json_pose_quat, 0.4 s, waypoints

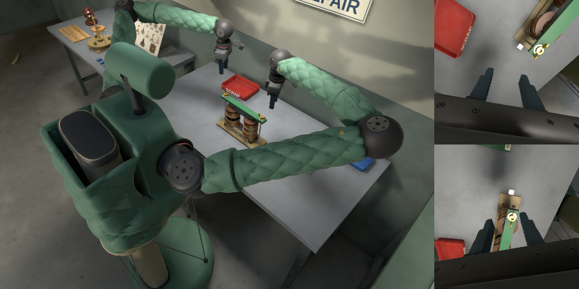R 616 -132 293, 0 0 -100, -90 -43 0, 46. L 636 215 293, 0 0 -100, -91 -42 0, 46. Base. Camera -223 -705 1092, 45 51 -74, 74 -67 -1
{"right": {"position": [0.616, -0.132, 0.293], "rotation": [0.002, 0.845, -0.535, 0.000], "gripper": 0.046}, "left": {"position": [0.636, 0.215, 0.293], "rotation": [0.002, -0.842, 0.539, 0.001], "gripper": 0.046}, "base": [0.000, 0.000, 0.000]}

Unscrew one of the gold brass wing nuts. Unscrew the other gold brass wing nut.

{"right": {"position": [0.590, -0.101, 0.242], "rotation": [0.001, 0.714, -0.700, 0.001]}, "left": {"position": [0.585, 0.144, 0.243], "rotation": [0.000, -0.709, 0.705, 0.000]}}
